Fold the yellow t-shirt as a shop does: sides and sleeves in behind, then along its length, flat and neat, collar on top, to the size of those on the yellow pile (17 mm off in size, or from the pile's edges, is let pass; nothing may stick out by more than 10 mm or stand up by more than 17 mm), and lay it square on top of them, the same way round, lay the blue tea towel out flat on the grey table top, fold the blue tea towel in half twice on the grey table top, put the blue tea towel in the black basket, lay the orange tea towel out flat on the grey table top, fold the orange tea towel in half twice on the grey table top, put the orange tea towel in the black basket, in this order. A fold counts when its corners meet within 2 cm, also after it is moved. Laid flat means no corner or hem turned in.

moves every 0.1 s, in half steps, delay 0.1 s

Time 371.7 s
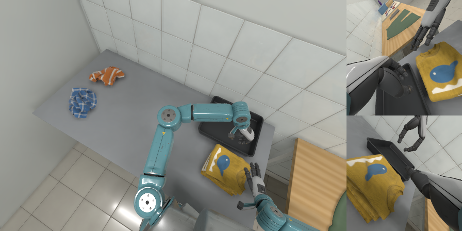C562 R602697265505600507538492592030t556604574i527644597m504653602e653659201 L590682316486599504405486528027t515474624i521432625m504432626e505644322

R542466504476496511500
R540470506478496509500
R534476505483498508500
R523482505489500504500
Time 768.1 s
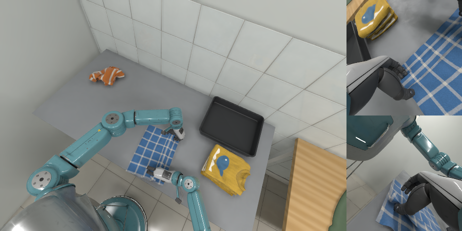C562 R488721279456588518418453533043t515518624i521576625m504576625e541688196 L511721334457588518418453533043t515482624i521425626m504424625e444664324

hold
R500504500500500498500 L500500500498500498500i500496500m501500500
R500498500499500496500 L498494500
R500490500497500493500 L498484500497498493500
R502482502496500489500 L498476498494498489500i500499500
R499482506492500483500t500502500 L495480495492500483500i500502500
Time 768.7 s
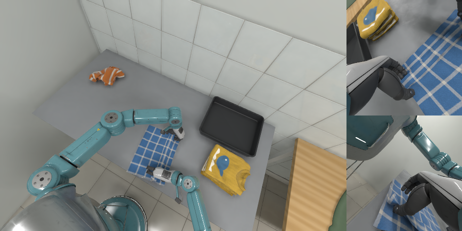C562 R488720279459590517417456534048t515513625i521576625m504576625e542686197 L511720334459590517417456534045t515482624i521421626m504424625e442664325

R497490508489500476500t500505499e506452525 L491490491489500478500i500503500
R496496512488500474500t500506499e503448533 L486496488488500474500
R497496518488500472500e496448540 L484496485488500472500
R499496520488500470500t500502500e490450543 L482498483488500470500
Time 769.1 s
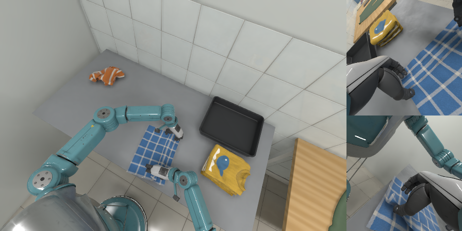C562 R488717281474596511411472536045t515516624i521576625m504576625e543677202 L510717332473596510411472536044t515482624i521424626m505424625e432666330

R497496520488500470500e483452544 L483498481486500470500e430516520
R497498518488500472500e480454541 L484500484486500472500
R498500516490500472500 L485500490488500472500
R497504510490500474500 L489504494490500474500
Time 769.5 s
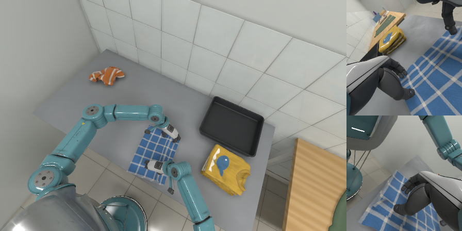C562 R489717285495600502408495538043t515518624i521576625m504576625e539667211 L507716328495600502408495538044t515482624i521424626m505424625e417670335

R497510504491500478500 L494510499491500478500
R498520500494500483500 L498522500492500483500
R500526500496500487500 L498528500494500487500
R500522500495500491500 L498524500495500491500
